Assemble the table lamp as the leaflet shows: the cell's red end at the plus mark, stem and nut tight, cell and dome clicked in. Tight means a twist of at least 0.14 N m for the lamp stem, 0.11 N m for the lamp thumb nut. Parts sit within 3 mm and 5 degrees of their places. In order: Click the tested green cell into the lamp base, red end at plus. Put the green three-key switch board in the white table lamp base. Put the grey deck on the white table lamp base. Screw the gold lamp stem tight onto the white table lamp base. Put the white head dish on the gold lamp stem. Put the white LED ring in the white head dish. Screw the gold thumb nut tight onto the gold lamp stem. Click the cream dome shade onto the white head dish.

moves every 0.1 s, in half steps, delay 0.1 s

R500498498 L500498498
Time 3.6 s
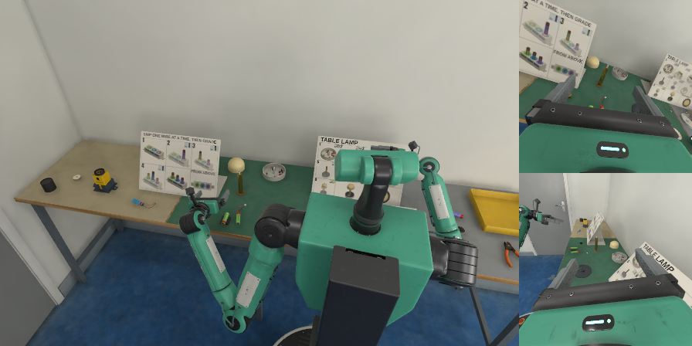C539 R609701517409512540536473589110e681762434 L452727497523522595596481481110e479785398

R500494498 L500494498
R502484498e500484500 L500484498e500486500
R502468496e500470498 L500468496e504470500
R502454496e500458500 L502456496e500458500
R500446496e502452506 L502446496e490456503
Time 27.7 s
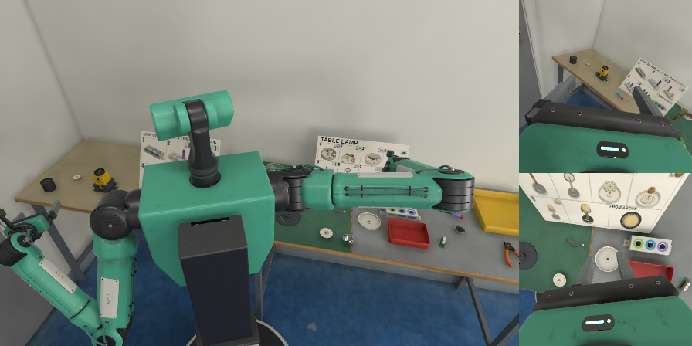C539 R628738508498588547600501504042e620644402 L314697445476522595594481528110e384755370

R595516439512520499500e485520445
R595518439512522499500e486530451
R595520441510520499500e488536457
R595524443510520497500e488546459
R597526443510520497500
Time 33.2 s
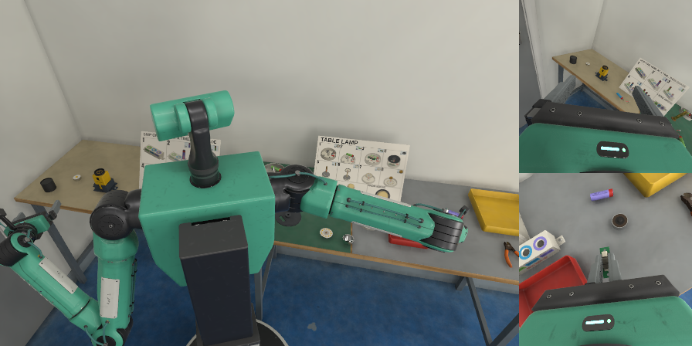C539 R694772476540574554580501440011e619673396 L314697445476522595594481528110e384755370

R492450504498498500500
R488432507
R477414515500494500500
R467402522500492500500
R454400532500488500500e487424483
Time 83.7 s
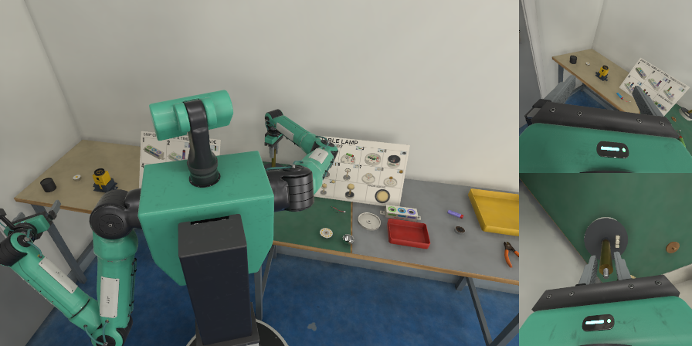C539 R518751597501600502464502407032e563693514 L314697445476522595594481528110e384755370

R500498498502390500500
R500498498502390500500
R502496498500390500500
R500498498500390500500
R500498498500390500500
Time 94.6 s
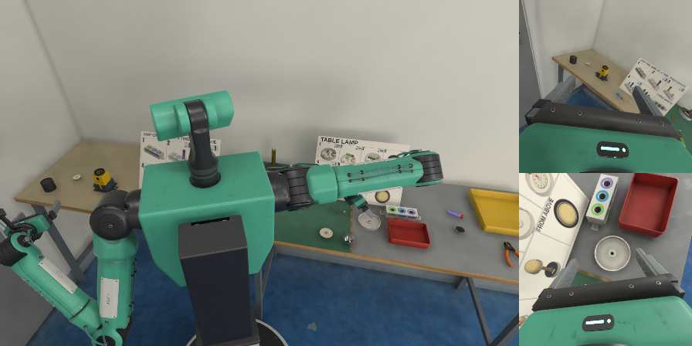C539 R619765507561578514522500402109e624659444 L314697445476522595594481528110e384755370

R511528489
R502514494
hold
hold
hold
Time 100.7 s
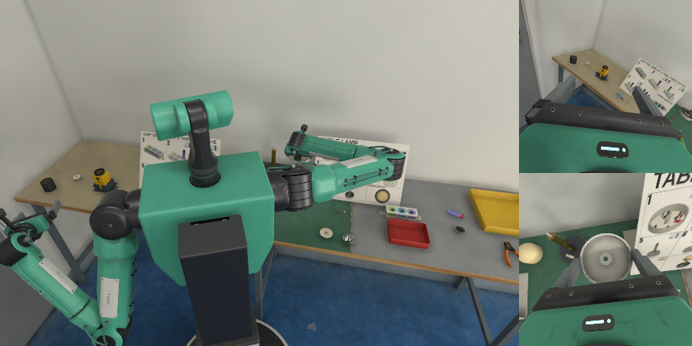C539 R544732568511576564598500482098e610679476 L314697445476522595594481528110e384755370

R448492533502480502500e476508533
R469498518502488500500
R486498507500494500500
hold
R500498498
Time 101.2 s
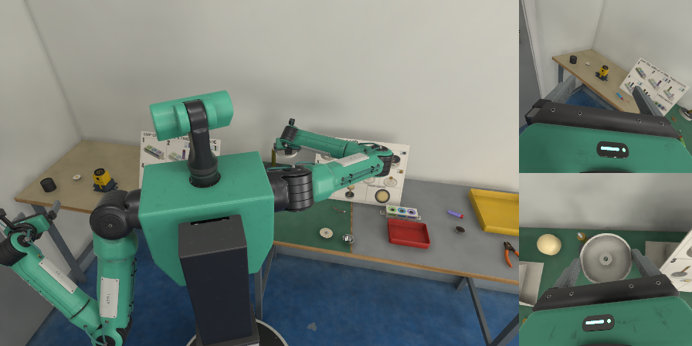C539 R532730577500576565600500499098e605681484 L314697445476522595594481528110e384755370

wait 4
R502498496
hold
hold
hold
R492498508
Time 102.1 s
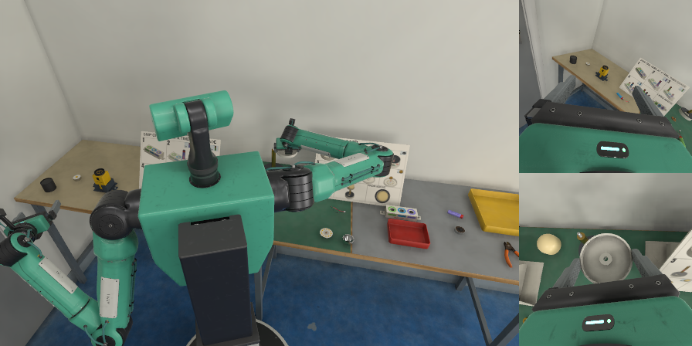C539 R532731577500576564600500499098e605681484 L314697445476522595594481528110e384755370

R481498521
R468498540
R455500554500500502500
R449502561
R449504559
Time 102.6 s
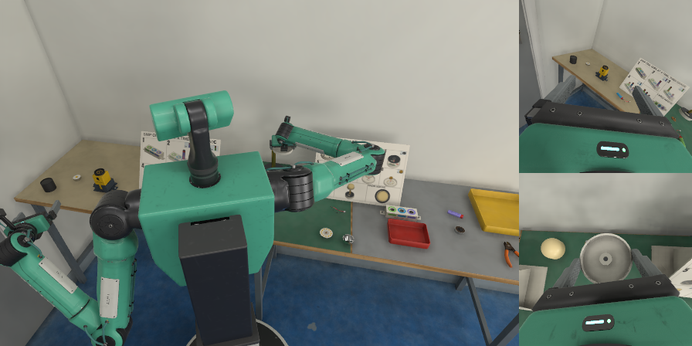C539 R525731587500577564600501499098e595685494 L314697445476522595594481528110e384755370

R462512546
R474520529
R489524511
R498522502
R500520498
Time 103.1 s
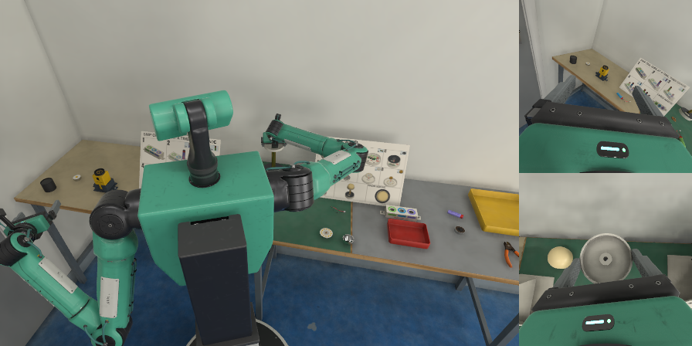C539 R518736596500577564600501499098e588689500 L314697445476522595594481528110e384755370

R500520496
R500514496
R500508496
hold
hold
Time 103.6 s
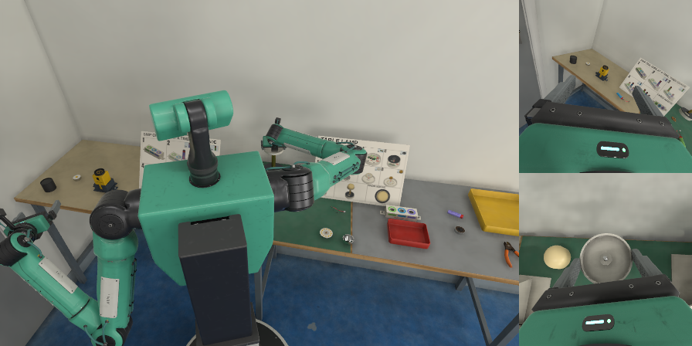C539 R517740596500576565600501499098e587691500 L314697445476522595594481528110e384755370

hold
R500498498500500500514
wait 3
R500498498
hold
hold
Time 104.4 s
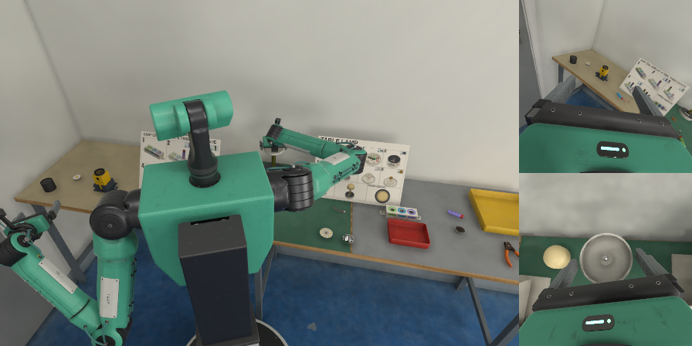C539 R517740596500576565600501499110e587691500 L314697445476522595594481528110e384755370

R500488498
R502478496e504486502
R513466485500506500500
R526460467498514500500
R545472442498524500500
R562490421498534500500
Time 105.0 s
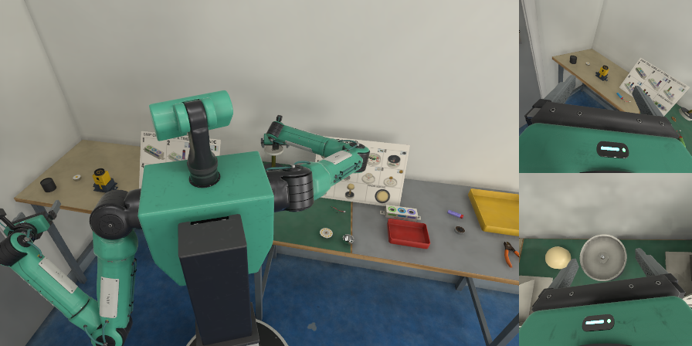C539 R521733592504577564600501492110e592687497 L314697445476522595594481528110e384755370

R567504409498540500500
R567508407498540500468
R563514407496540500500e536490462
R561516405496540500500
R557518403496540500500
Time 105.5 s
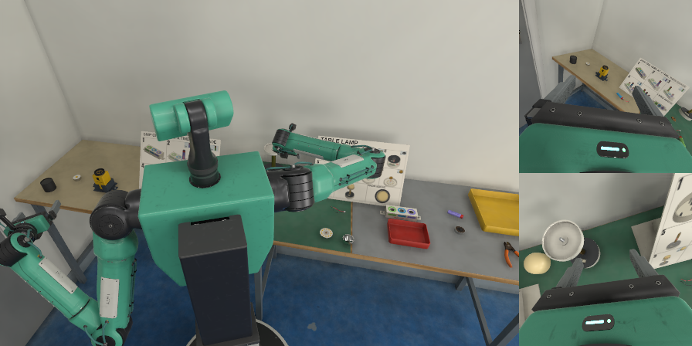C539 R538736568525578557591502458078e603685485 L314697445476522595594481528110e384755370

R555518401496540500500
R553520401498540500500
R551522399498540500500
R549524396496542500500
R546526394496542500500e524486467
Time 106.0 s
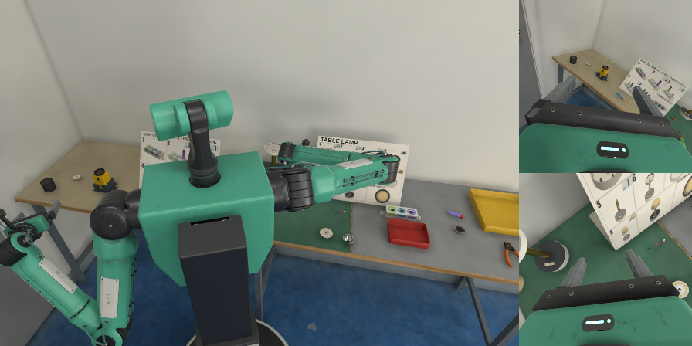C539 R552741542542580543570501429078e610684474 L314697445476522595594481528110e384755370

R542530394498540500500
R540530394498540502500
R538534392496540502500
R536536392498540502500
R532542391498540502500
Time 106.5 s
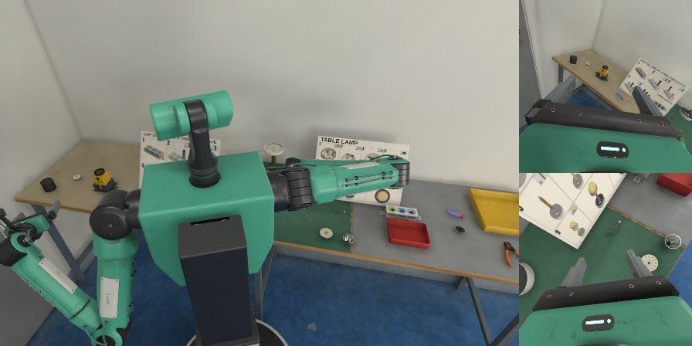C539 R563750514553581524540501408078e616681465 L314697445476522595594481528110e384755370

R528548393498538502500
R521554405498534502500
R516556423498528500500
R511550448498518500500
R503536474
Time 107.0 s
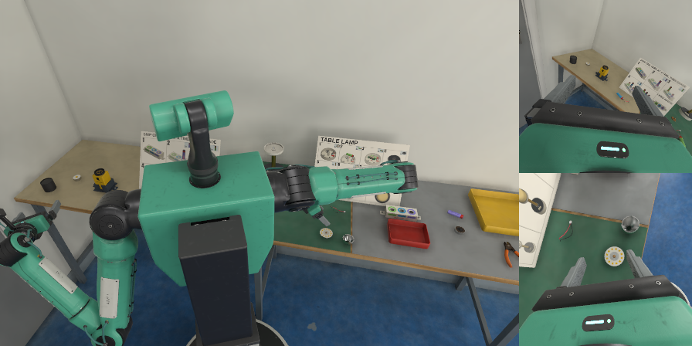C539 R569764490557582506511500401078e617682459 L314697445476522595594481528110e384755370

R501518490500502502500
R500506496500502500500
hold
hold
R502508500
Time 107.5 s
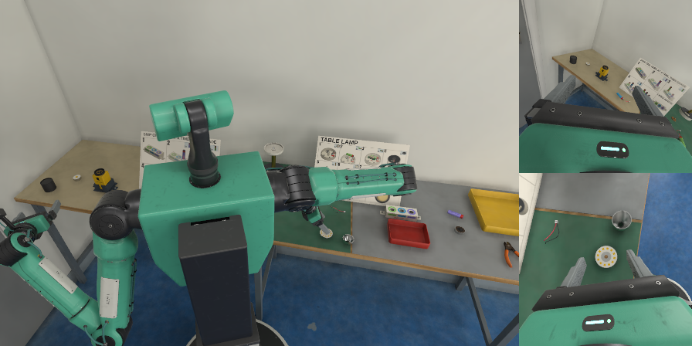C539 R569768488556582505508500400078e617683460 L314697445476522595594481528110e384755370

R506522502
R510536503
R514544501
R512540499
R510530499
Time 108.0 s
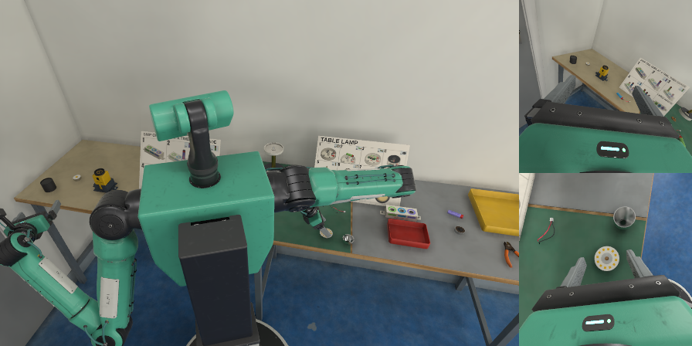C539 R571775489557582505508500400078e617686460 L314697445476522595594481528110e384755370

R506520498e498500508
R502512498e500498506
hold
R500500498
hold
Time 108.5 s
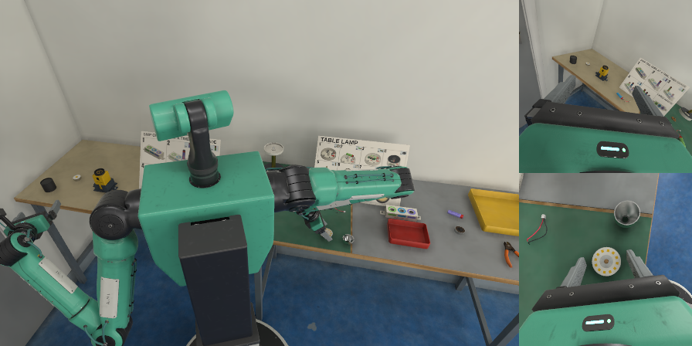C539 R573780489556582505508500400078e616687461 L314697445476522595594481528110e384755370

R500498498500500502460
R500498498500500502460
R500498498500500500460
R500498498500500500460
R498498498500500500490
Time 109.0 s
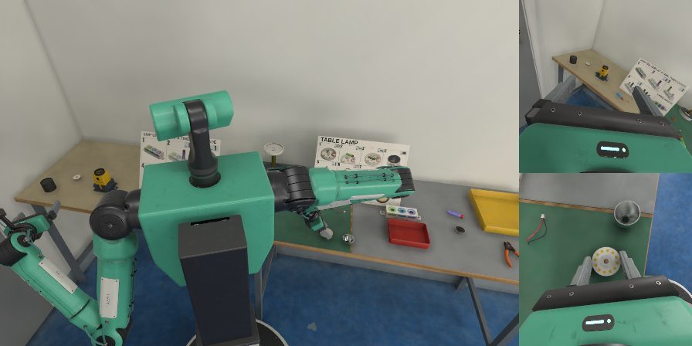C539 R573780489556583504508500400053e616686460 L314697445476522595594481528110e384755370

R498498498500500500490
R500492498500500500490
R500482498
R500468498
R500454498
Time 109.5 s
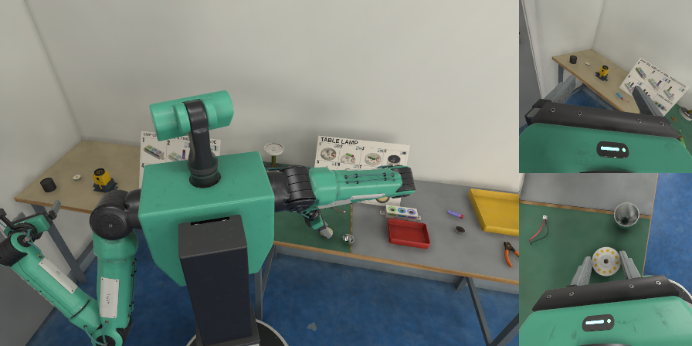C539 R573778489556583504508499400053e616685460 L314697445476522595594481528110e384755370

R500452498
R500462498
R500478498
R500490498
hold
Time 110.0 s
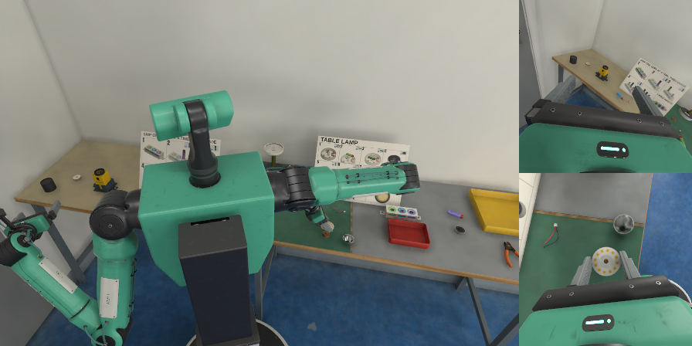C539 R573769489556583504508499400053e618680458 L314697445476522595594481528110e384755370

hold
R498486502
R496472506502496498500
R491454520502490498500
R482442537500484500500
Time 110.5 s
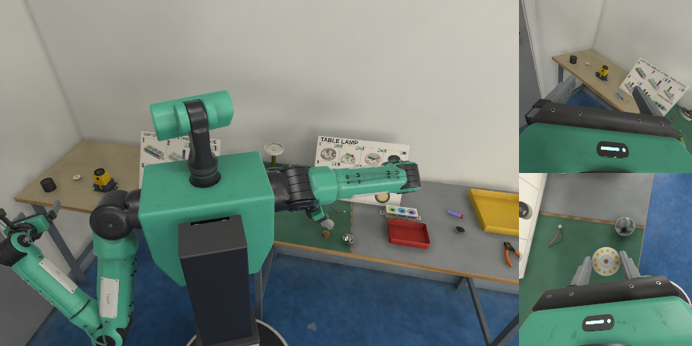C539 R572765490556583506510500401053e619679458 L314697445476522595594481528110e384755370

R469436562500476500500
R460438582500468500500
R455446592500464500500
R453452598502462500500
R451458598502460500500
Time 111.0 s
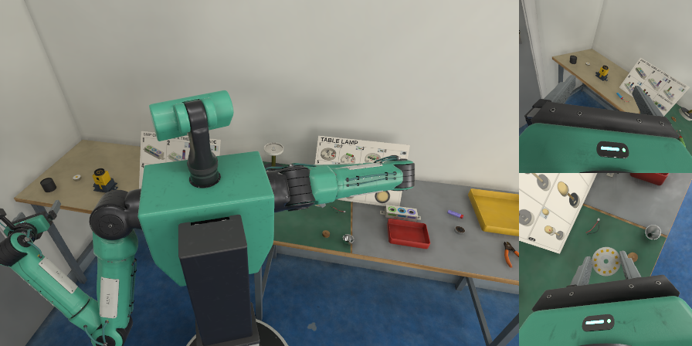C539 R563750510553583520536500407053e617680463 L314697445476522595594481528110e384755370

R451462598502460500500e474512547
R449466597502460500500
R449470599502460500500
R449472599502460500500
R449472597502460500500
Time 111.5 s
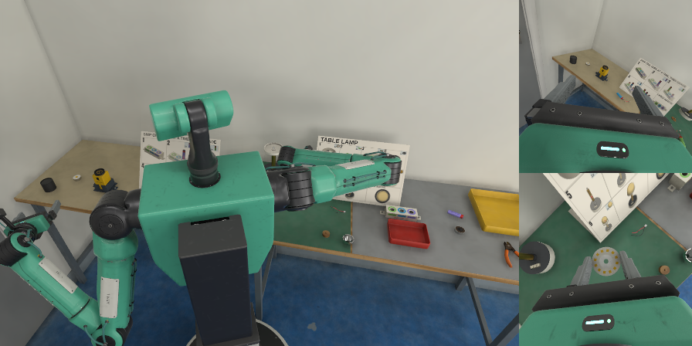C539 R549740540541582540570500429053e608685477 L314697445476522595594481528110e384755370

R449474595502462502500
R449478597502460502500
R449480597502460502500e470500540
R447480597502460502500e468498542
R447482595502460502500e466500540
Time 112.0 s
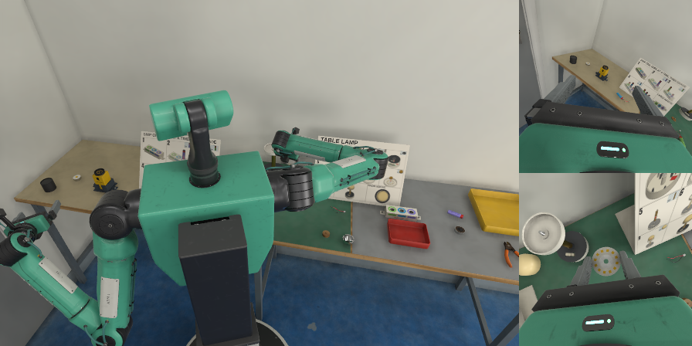C539 R535734567524582552591500458053e600686489 L314697445476522595594481528110e384755370

R449484593502462502500e464500540
R454488584502464502500
R460490570502470502500
R471494549502478500500
R482498529500486500500
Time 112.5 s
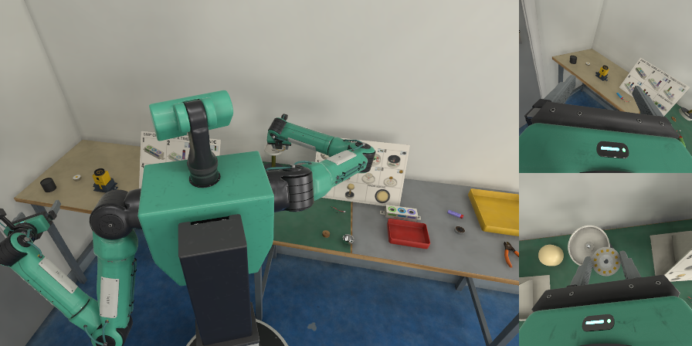C539 R524731588508582557599501486053e592686497 L314697445476522595594481528110e384755370

hold
R500500502
hold
hold
R494498504
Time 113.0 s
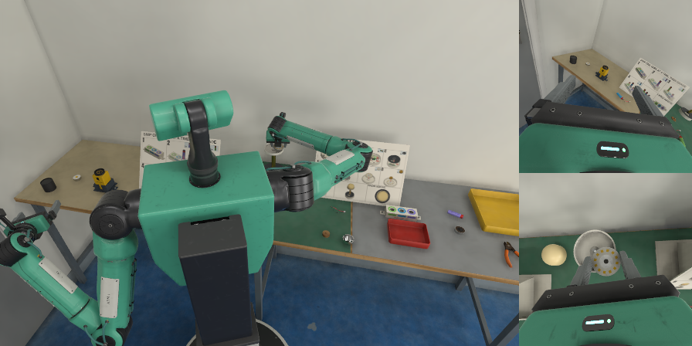C539 R523731589506582557599501489053e591686498 L314697445476522595594481528110e384755370

R487500513
R481502523
R476506531
R479512527
R485520519
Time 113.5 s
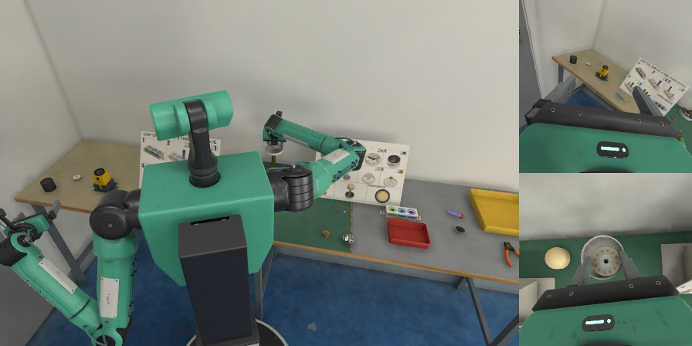C539 R519733595506582557599501489053e586688502 L314697445476522595594481528110e384755370

R492524508
R498522502
R500518498
R500516498500500502500
R500514496
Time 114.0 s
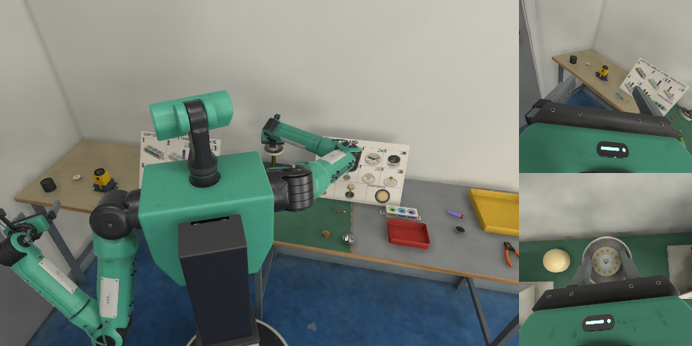C539 R518739598506582557599501489053e583691503 L314697445476522595594481528110e384755370

R500506496
hold
hold
hold
R498500496500500500514
R498500496500500500511
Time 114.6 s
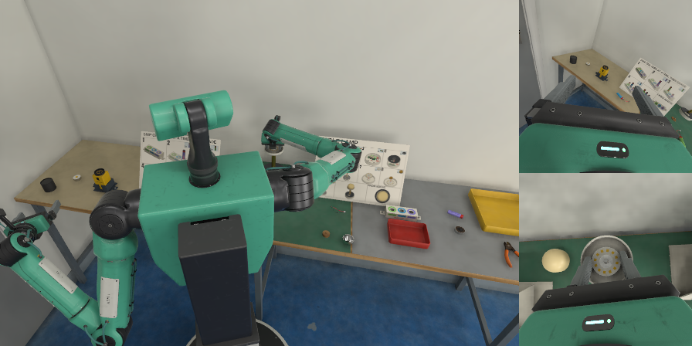C539 R518739598506581558599501489056e583691503 L314697445476522595594481528110e384755370

R500496498
hold
hold
hold
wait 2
R500490498
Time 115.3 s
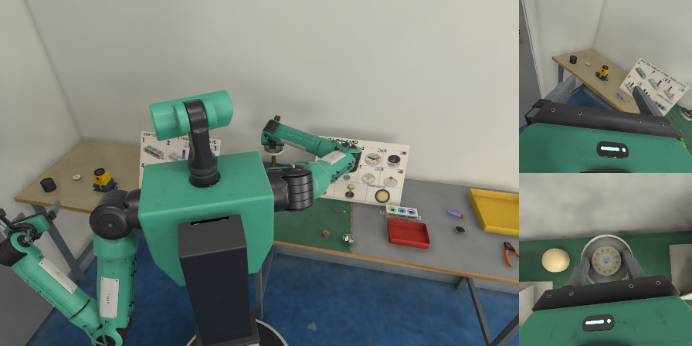C539 R517740597506582558599501489064e583691503 L314697445476522595594481528110e384755370

R500482498
R496468494498498500500
R487462483496494500500
R460472458490482499500
R433492432484472501500
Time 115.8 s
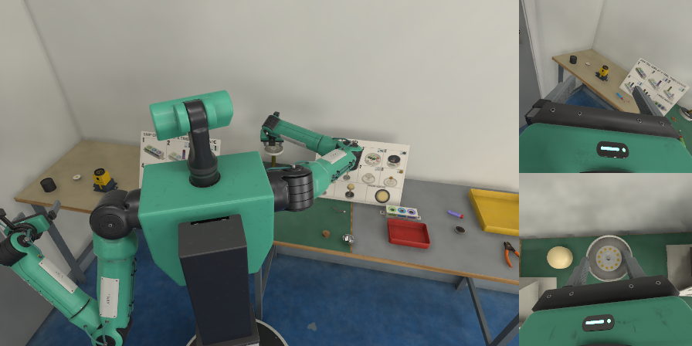C539 R515733595504583556600501492064e583689503 L314697445476522595594481528110e384755370

R420506420482468501500e489496509
R418514416480466499486
R418518414480464497500
R420522416480464495500
R422526416480466495500
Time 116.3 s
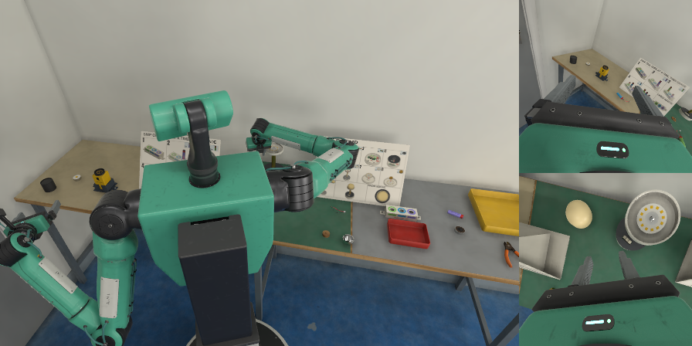C539 R492737572490592538597500526050e579690507 L314697445476522595594481528110e384755370

R422528416480466495500
R420530414480466493500
R422530416482466491500
R424534418482466491500
R424536418482466491500
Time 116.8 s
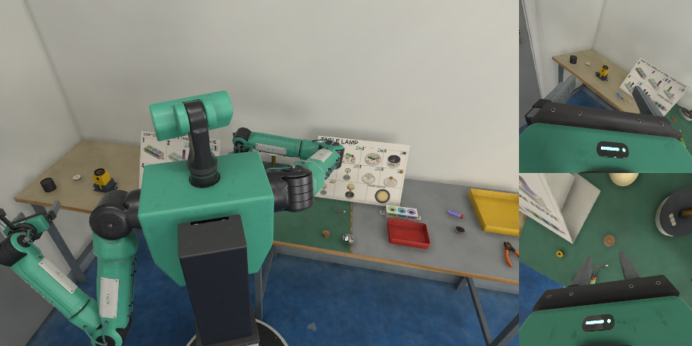C539 R473745553488597520586500551050e569693511 L314697445476522595594481528110e384755370

R426540418485466489500
R428546420487466487500
R432552424487468487500
R435556431489472489500
R449558445492478492500
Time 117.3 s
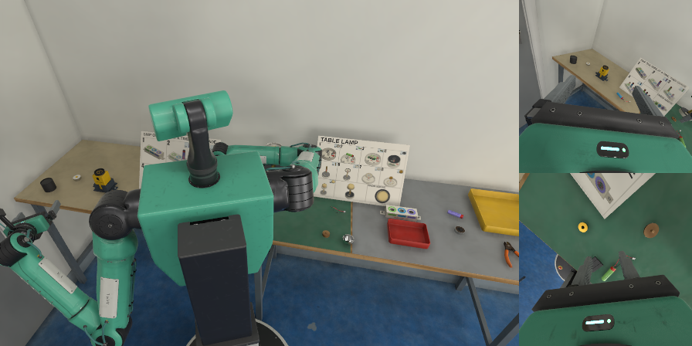C539 R452760531496600503565500576050e545702516 L314697445476522595594481528110e384755370

R464556460494484494500
R481544475496490496500
R493530488
R500514496
hold
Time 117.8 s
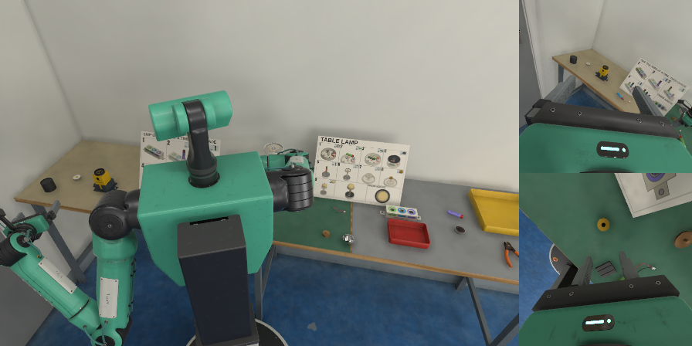C539 R446770525500600500558500581050e538707515 L314697445476522595594481528110e384755370

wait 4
R504498500
hold
hold
hold
R494500506
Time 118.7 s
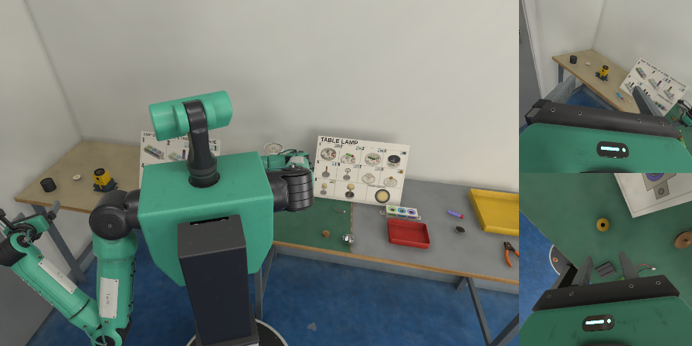C539 R446770525500600500558500581050e538707515 L314697445476522595594481528110e384755370

R483502515
R465508526
R454520534
R460536530
R475548521
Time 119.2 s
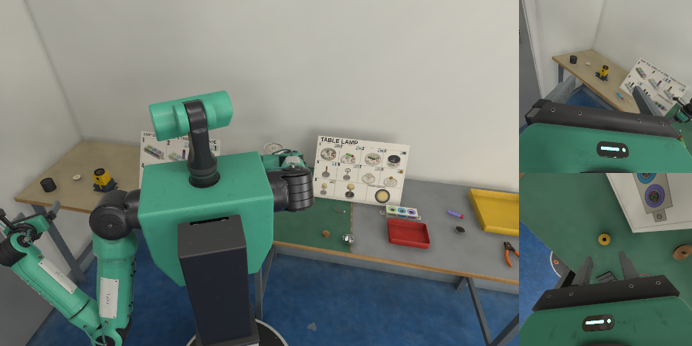C539 R438774532500600500558500581050e528708516 L314697445476522595594481528110e384755370

R490544507
R500532500
R502518498
R500510498
hold
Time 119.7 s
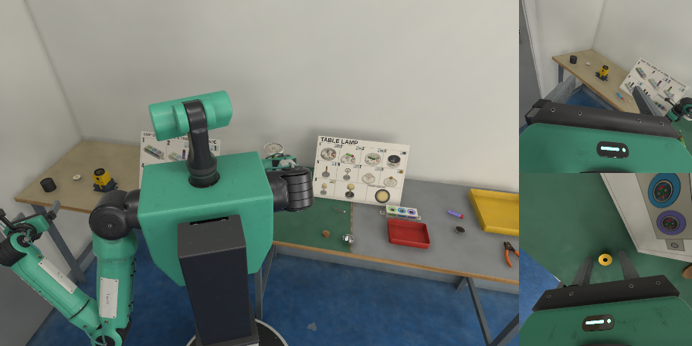C539 R436783534500600500558500581050e525711514 L314697445476522595594481528110e384755370

hold
R504498500500500500460
R504498500500500500460
R502498498500500500460
R502498498500500500476
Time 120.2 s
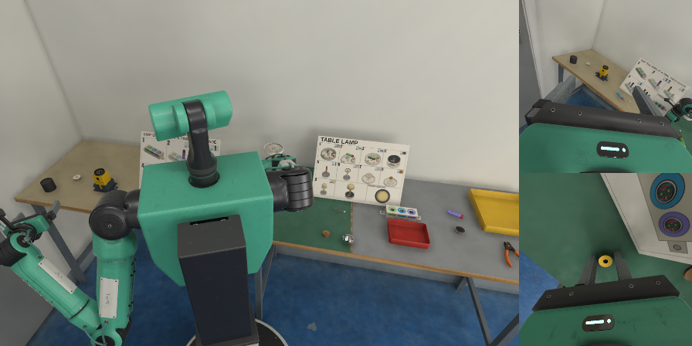C539 R436783534500600500558500581024e525711514 L314697445476522595594481528110e384755370

hold
R502488498
R502476498
R502460500
R502450500
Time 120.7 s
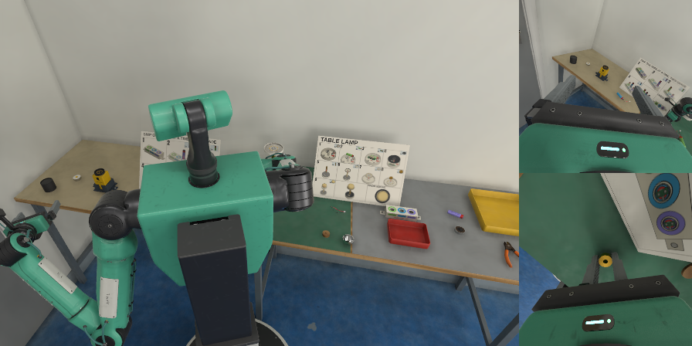C539 R436780534500600500558500581024e525709515 L314697445476522595594481528110e384755370

R502454500
R502468498
R502484498
R502494498
hold
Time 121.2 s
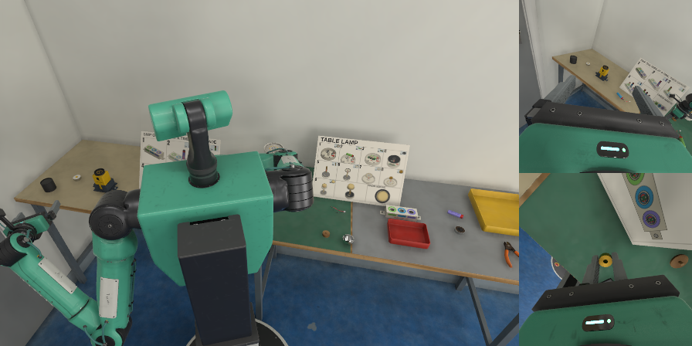C539 R436772534500600500558500581024e526706516 L314697445476522595594481528110e384755370

hold
R504486500500498500500
R508472502500496500500
R518454509500492500500
R531440520500486500500
R550430535500478500500
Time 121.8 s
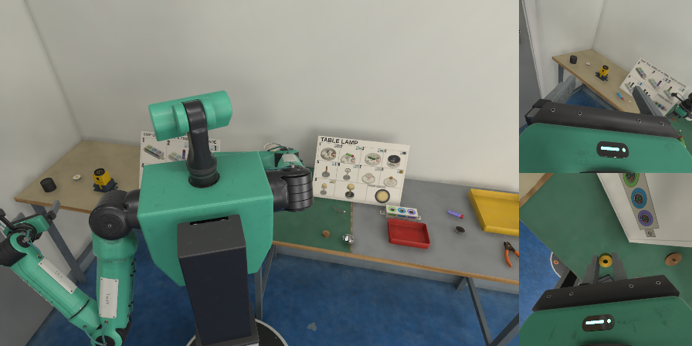C539 R437767535500600500556500583024e528704518 L314697445476522595594481528110e384755370

R570430546500470500500
R579438552500464500500
R583446554500460500500
R583452556500460500500
R583456558500460500500
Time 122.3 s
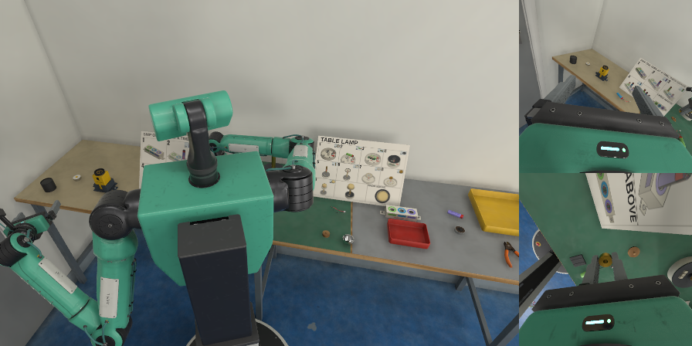C539 R457749548500600501527499596024e547690520 L314697445476522595594481528110e384755370

R583460558500460500500
R583464556500462500500
R585468556500462500500
R583470556500460500500
R583470558500460500500
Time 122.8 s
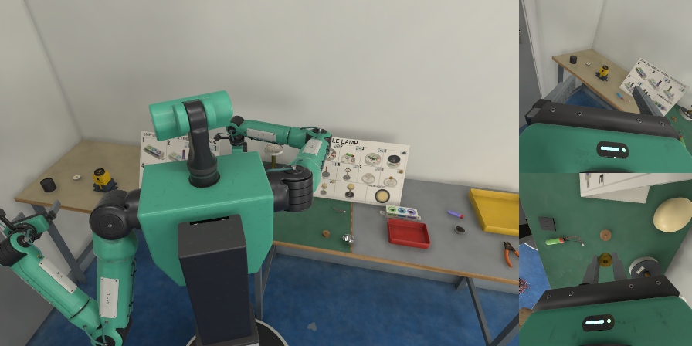C539 R479739564501600501491500600024e561682518 L314697445476522595594481528110e384755370

R583472556500460500500
R583476556502460500500
R583476556502460500500
R581478556500462500500
R581478558500462500500
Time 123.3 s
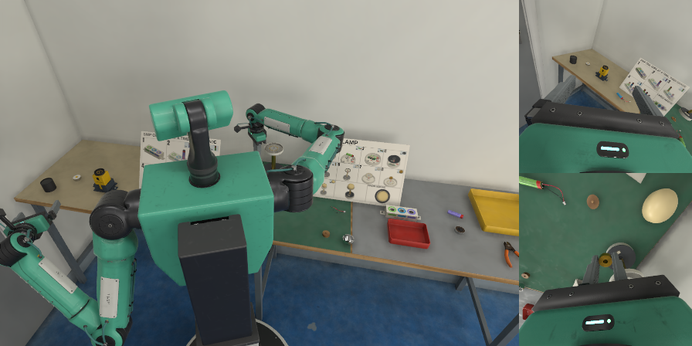C539 R501733579501600501456499590024e569677515 L314697445476522595594481528110e384755370

R581482558502460500500
R579484554502460500500
R572486548500466500500
R560488541500472500500
R541494528502480500500
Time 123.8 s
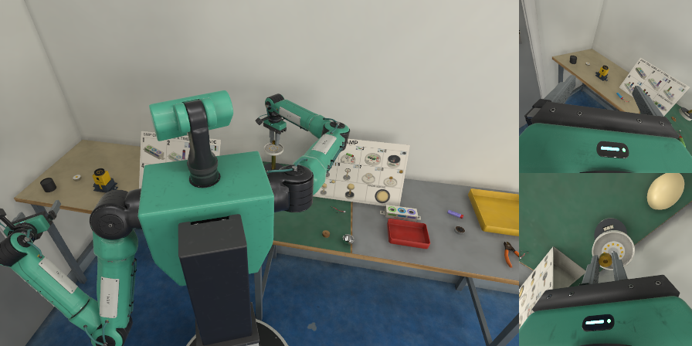C539 R522729594500600501429499570024e571673515 L314697445476522595594481528110e384755370

R525498515502486498500
R512498505
R504498500500498500500
hold
hold
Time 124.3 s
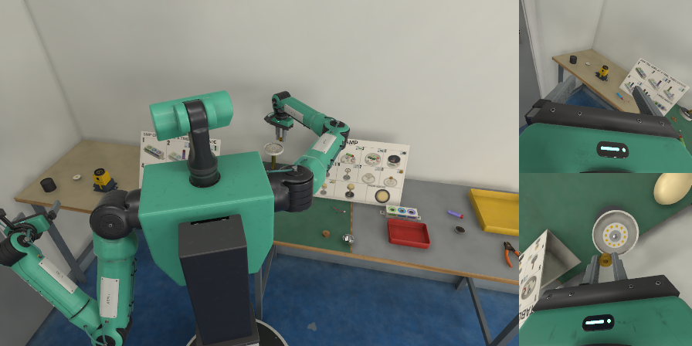C539 R527728597501600502423499563024e571673515 L314697445476522595594481528110e384755370

hold
hold
R498498496
R496498496
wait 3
R492498496
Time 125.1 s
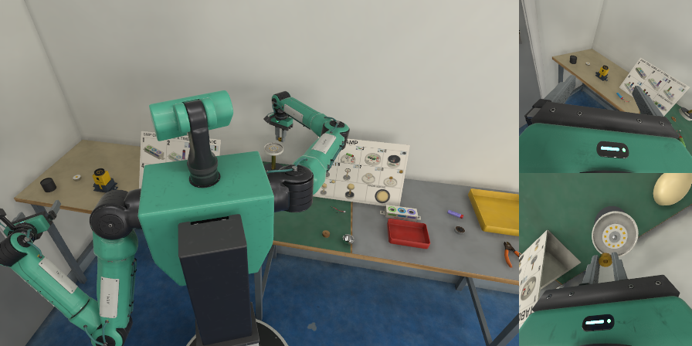C539 R526728597501600502423499563024e571673515 L314697445476522595594481528110e384755370

R482498495
R470504494
R464510494
R468518494
R478524495502500502500
